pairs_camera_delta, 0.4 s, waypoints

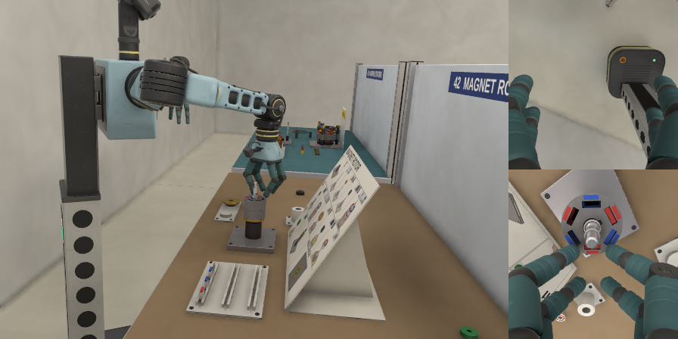R 26 53 1190, -5 97 23, -81 -17 56, 24, tips 19 -21 131, 19 20 132, -19 15 130, -19 -16 130. L -314 -212 1848, -5 97 23, 42 23 -88, 112, tips 19 66 131, 19 -66 131, -19 -66 131, -19 66 131. Base. Camera 1314, 5 -97 -23

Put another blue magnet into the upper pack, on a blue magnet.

R: position x=+1 y=-32 z=-10 rotation rx=-0.1 ry=+1.0 rz=+0.3 grip=-1 thumb thumb_x=+0 thumb_y=+1 thumb_z=+0 index index_x=+0 index_y=+1 index_z=+0 middle middle_x=+0 middle_y=+4 middle_z=+1 ring ring_x=+0 ring_y=-4 ring_z=+1 | L: position x=+0 y=+0 z=+0 | base forward=+0 left=+0 turn_left=+0.0
